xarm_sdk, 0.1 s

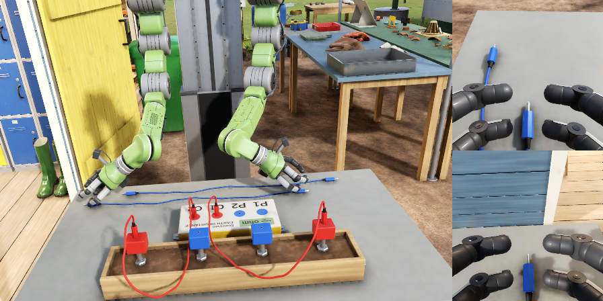R 427 -412 44, -1 -82 -57, -100 1 -1, 26, tips 18 -21 131, 18 21 131, -18 21 130, -18 -22 131. L 438 256 45, 0 81 -58, 100 -1 -1, 26, tips 18 21 131, 18 -21 130, -18 -21 130, -18 22 130. Base. Camera 1466 13 651, -90 1 -43, 4 100 -6
right.set_servo_cartesian([427.2, -411.6, 44.0, -179.5, -54.9, -91.2])
right.set_gripper_position(177)
right.move_thumb(18.4, -21.2, 130.8)
right.move_index(18.4, 21.1, 130.5)
right.move_middle(-18.4, 21.0, 130.5)
right.move_ring(-18.4, -21.6, 130.8)
left.set_servo_cartesian([437.8, 256.3, 45.5, -179.4, -54.6, 89.0])
left.set_gripper_position(176)
left.move_thumb(18.4, 21.2, 130.7)
left.move_index(18.4, -20.9, 130.4)
left.move_middle(-18.4, -21.1, 130.4)
left.move_ring(-18.4, 21.5, 130.4)
base.move(0.0, 0.0, 0.0)

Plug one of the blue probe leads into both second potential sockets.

right.set_servo_cartesian([427.1, -411.3, 44.0, -179.4, -54.9, -91.2])
right.set_gripper_position(176)
right.move_thumb(18.4, -21.1, 130.0)
right.move_index(18.4, 21.1, 130.2)
right.move_middle(-18.4, 20.8, 130.3)
right.move_ring(-18.4, -21.7, 131.0)
left.set_servo_cartesian([439.2, 257.1, 44.6, -179.5, -54.6, 89.1])
left.set_gripper_position(173)
left.move_thumb(18.4, 20.9, 129.9)
left.move_index(18.4, -20.8, 130.3)
left.move_middle(-18.4, -21.0, 130.4)
left.move_ring(-18.4, 22.1, 130.5)
